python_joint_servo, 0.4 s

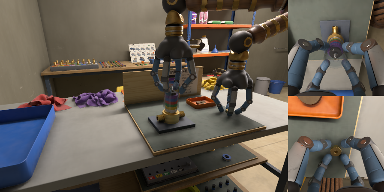R joints 51 86 -116 115 74 -69 -147, 571 -232 32, 0 0 -100, -82 -57 0, 40, tips 0 -30 179, 30 0 179, 0 30 179, -30 0 179. L joints -69 78 91 104 -78 -92 -5, 644 43 159, 0 0 -100, -87 -49 0, 52, tips 0 35 179, 36 0 179, 0 -37 178, -36 0 179. Torso joints 402. Camera 202 439 331, 80 -50 -33, -53 -85 -2
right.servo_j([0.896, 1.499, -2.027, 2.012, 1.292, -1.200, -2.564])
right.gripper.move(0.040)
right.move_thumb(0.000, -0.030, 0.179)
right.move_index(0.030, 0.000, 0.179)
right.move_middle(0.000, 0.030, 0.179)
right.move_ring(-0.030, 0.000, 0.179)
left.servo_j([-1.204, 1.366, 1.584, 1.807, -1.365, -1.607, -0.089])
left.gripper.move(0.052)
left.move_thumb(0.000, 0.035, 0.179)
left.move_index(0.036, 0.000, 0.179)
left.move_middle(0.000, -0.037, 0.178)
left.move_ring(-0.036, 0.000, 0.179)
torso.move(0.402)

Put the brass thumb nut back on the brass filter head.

right.servo_j([0.896, 1.499, -2.028, 2.012, 1.291, -1.199, -2.564])
right.move_index(0.031, 0.000, 0.179)
right.move_ring(-0.031, 0.000, 0.179)
left.servo_j([-1.203, 1.345, 1.608, 1.795, -1.337, -1.586, -0.084])
left.gripper.move(0.038)
left.move_thumb(0.000, 0.026, 0.175)
left.move_index(0.023, 0.000, 0.174)
left.move_middle(0.000, -0.026, 0.174)
left.move_ring(-0.023, 0.001, 0.174)
torso.move(0.403)
